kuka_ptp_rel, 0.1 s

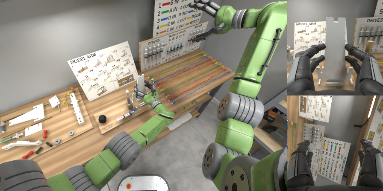R joints 26 29 65 39 98 -109 -17, 697 -249 511, 67 66 -34, 15 33 93, 126, tips 18 -74 147, 18 74 147, -18 74 147, -18 -74 147. L joints -44 11 50 9 -69 -89 -136, 638 -2 163, 86 50 0, 50 -86 -6, 47, tips 18 31 146, 18 -32 146, -18 -37 146, -18 36 146. Torso joints 784. Base. Head -2 53. Camera 108 -4 772, 60 -1 -80, -3 -100 0

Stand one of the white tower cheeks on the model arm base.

L: PTP_REL {A1 0.02, A2 0.37, A3 -0.61, A4 -0.06, A5 -0.08, A6 -0.02, A7 0.32}
L: GRIP(32.2)
L: SET_thumb({thumb_x 0.0, thumb_y -3.0, thumb_z -2.0})
L: SET_index({index_x 0.0, index_y 5.0, index_z -2.0})
L: SET_middle({middle_x 0.0, middle_y 5.0, middle_z -2.0})
L: SET_ring({ring_x 0.0, ring_y -5.0, ring_z -2.0})
